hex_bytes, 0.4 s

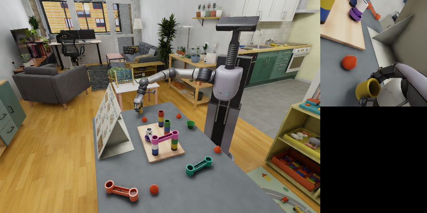R -154 577 972, 1 100 0, -46 0 -89, 27, tips 12 19 104, 20 58 105, 5 58 105, -8 34 52. Base. Camera 636, 0 49 87, 100 0 0

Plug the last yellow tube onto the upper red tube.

BCE90D595800800800D918008008008008008008008008008008007EA800800800
